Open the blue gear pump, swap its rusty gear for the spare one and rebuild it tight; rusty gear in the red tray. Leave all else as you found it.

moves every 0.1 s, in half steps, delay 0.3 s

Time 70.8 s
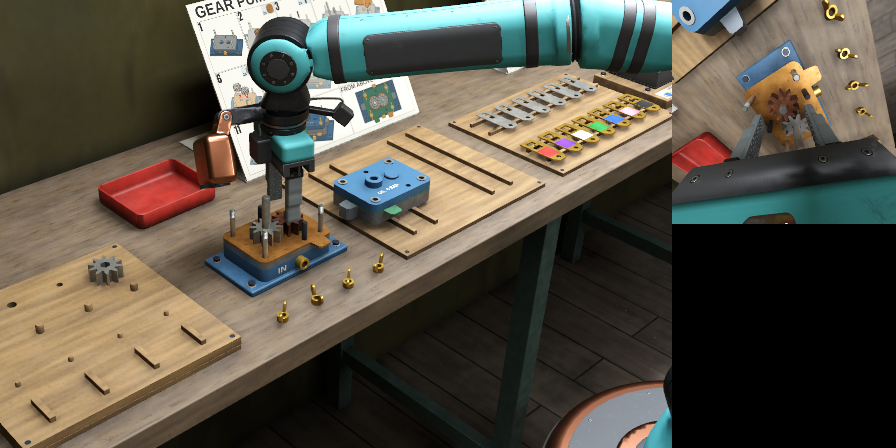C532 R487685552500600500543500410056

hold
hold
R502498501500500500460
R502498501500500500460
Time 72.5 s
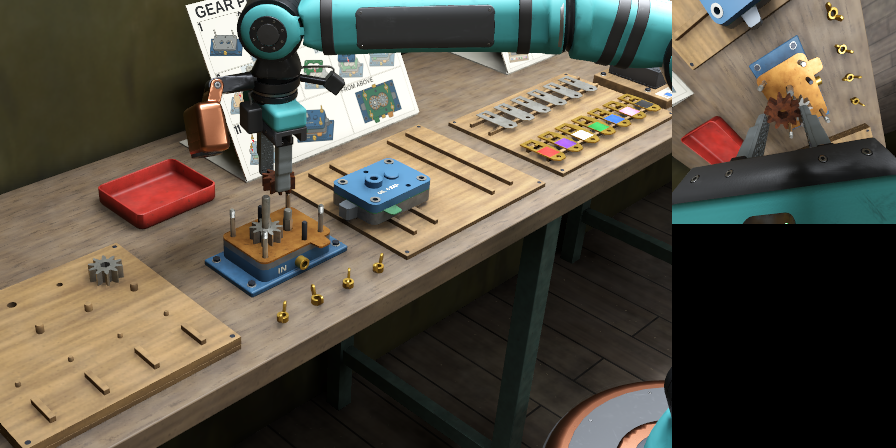C532 R482672555500600500548500412045

R384546581502458501500
R386550582502458501500
R386552580501458503500
R389552579499460502500
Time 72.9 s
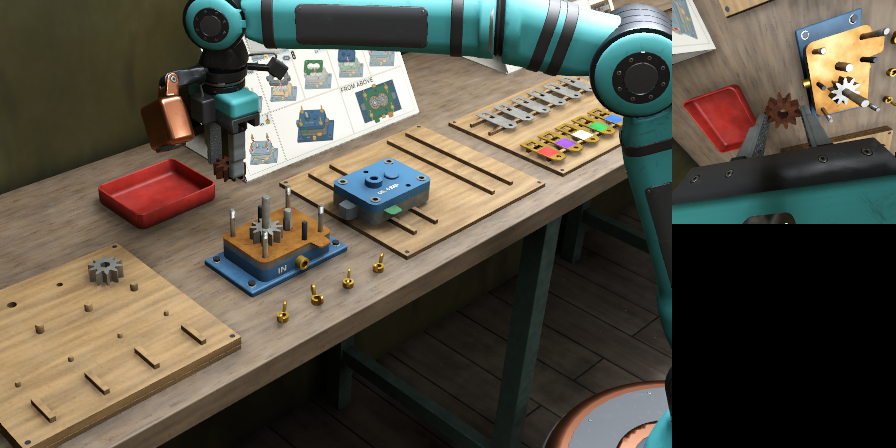C532 R463676568501600499567499426045

R402546570500464500500
R419538557502470501500
R450522536502480501500
hold
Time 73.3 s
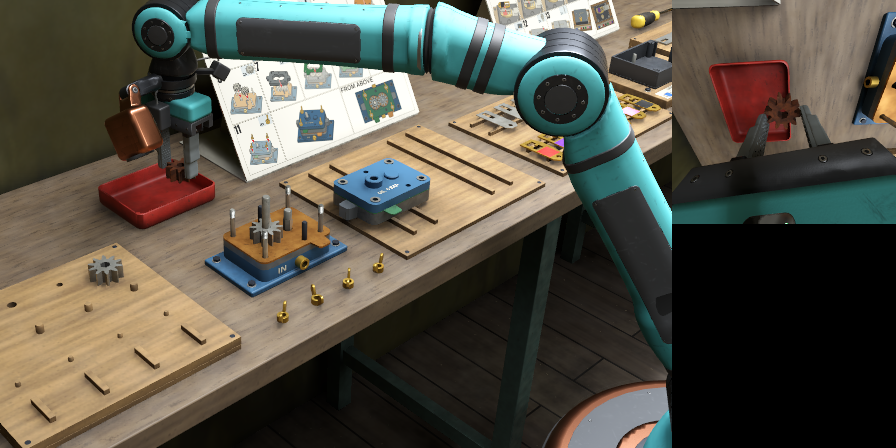C532 R443685582500600499583500445045

hold
hold
hold
hold
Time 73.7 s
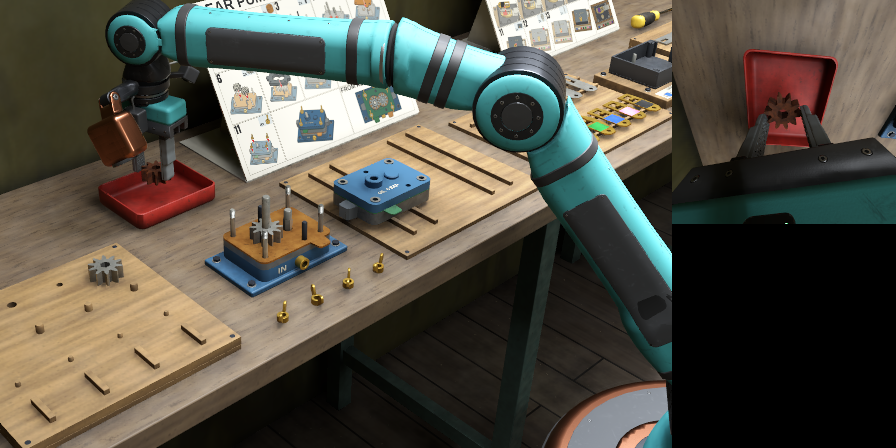C532 R435690588500600500589500454045

R503520499
R503540499
R503548499
R503538499
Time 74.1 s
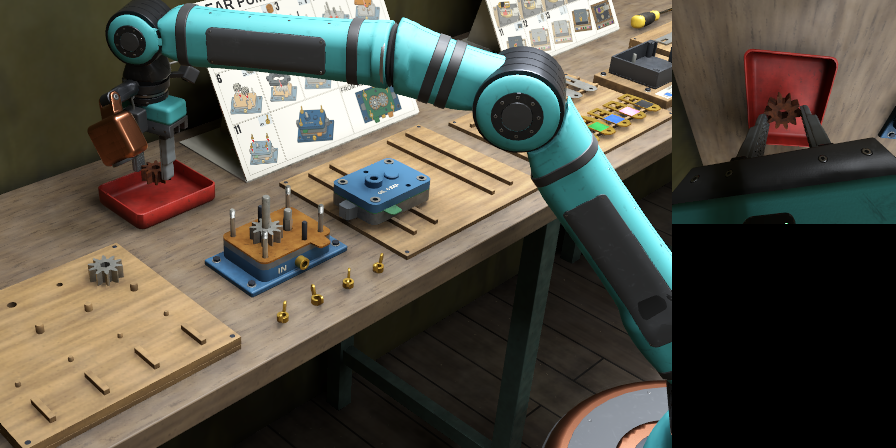C532 R435690588500600500589500454045

R503522499
hold
hold
hold
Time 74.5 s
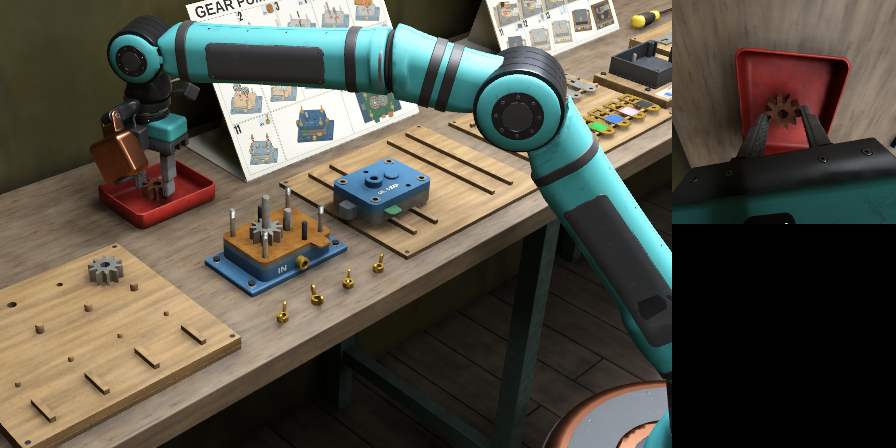C532 R435698588500600500589500454045

R503498499500500500511
hold
hold
hold
R501482496
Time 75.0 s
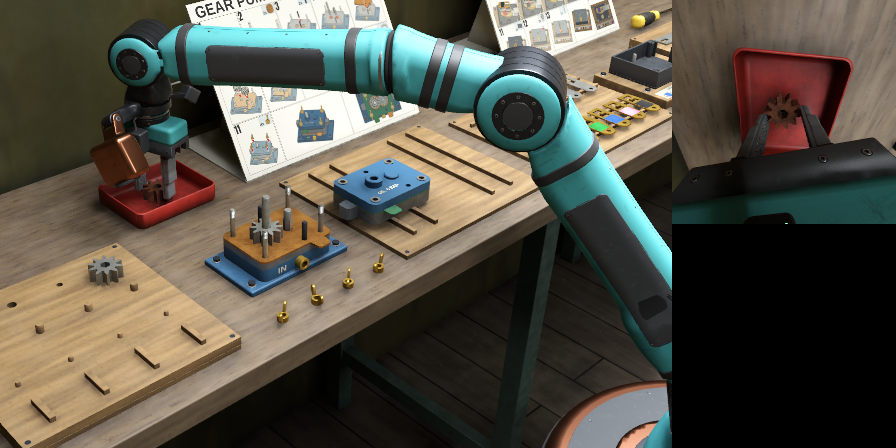C532 R435698588500600500589500454056

R502456494
R498432474
R495420439500496500500
R490426404500492500508
